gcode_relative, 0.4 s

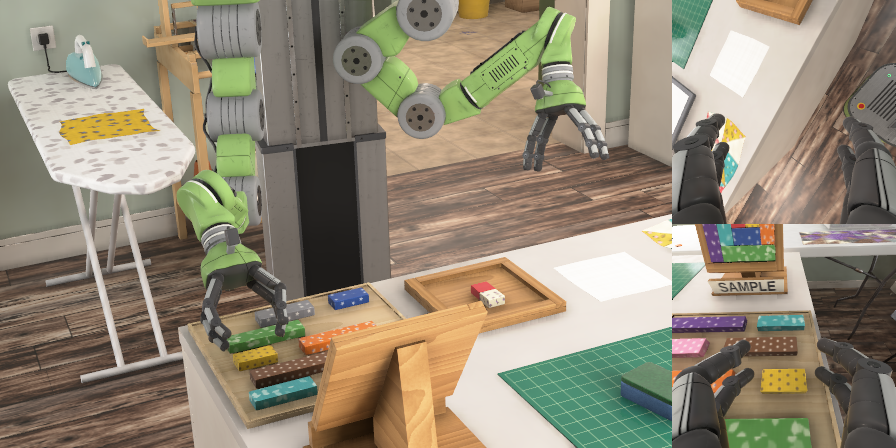R 681 -274 69, 81 13 -57, 16 -99 0, 74, tips 18 -45 147, 18 45 147, -18 45 146, -18 -45 147. L 302 398 130, 47 -9 -88, -74 -59 -33, 126, tips 18 74 147, 18 -74 147, -18 -74 147, -18 74 147. Base. Camera 2163 -430 857, -90 18 -39, 22 97 -6

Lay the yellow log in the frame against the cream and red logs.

T1 G91 G1 X0.1 Y1.0 Z0.0
